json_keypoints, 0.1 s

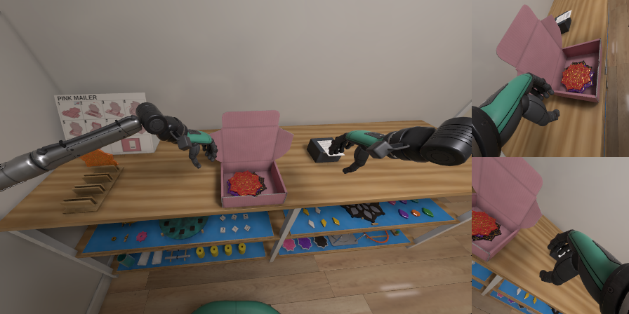R 468 -312 225, 20 4 -98, 96 18 20, 52, tips 15 13 124, 21 80 125, 4 81 125, -13 81 122, -27 83 109. L 510 105 180, 1 0 -100, -69 72 -1, 36, tips 15 -22 124, 21 -73 125, 4 -72 126, -12 -73 122, -28 -75 109. Base. Head 0 37. Camera 123 0 547, 74 0 -67, 0 -100 0
{"right": {"points": [443.8, -316.7, 342.0, 433.0, -318.5, 217.2, 502.6, -305.6, 231.9], "thumb": [14.8, 13.2, 124.1], "index": [21.4, 80.0, 125.1], "middle": [3.9, 80.7, 125.1], "ring": [-12.8, 81.4, 122.0], "little": [-27.0, 82.8, 109.4]}, "left": {"points": [509.4, 105.3, 299.7, 490.6, 124.9, 179.5, 529.3, 84.5, 179.9], "thumb": [14.6, -21.6, 124.2], "index": [20.8, -72.6, 125.3], "middle": [4.1, -72.4, 125.5], "ring": [-12.2, -72.8, 121.7], "little": [-27.9, -75.3, 109.3]}, "base": [0.0, 0.0, 0.000], "head": [0.001, 0.649]}

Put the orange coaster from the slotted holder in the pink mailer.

{"right": {"points": [443.7, -316.6, 342.1, 433.0, -318.6, 217.3, 502.5, -305.7, 232.0], "thumb": [14.7, 13.2, 124.1], "middle": [3.5, 80.1, 125.8], "little": [-27.0, 81.9, 109.3]}, "left": {"points": [503.4, 152.1, 308.4, 481.7, 168.7, 188.2, 526.5, 134.6, 188.6], "thumb": [14.7, -21.1, 124.3], "index": [20.8, -72.9, 125.4], "ring": [-12.2, -72.7, 121.7], "little": [-27.9, -75.1, 109.3]}, "base": [0.0, -0.1, 0.000], "head": [0.002, 0.649]}
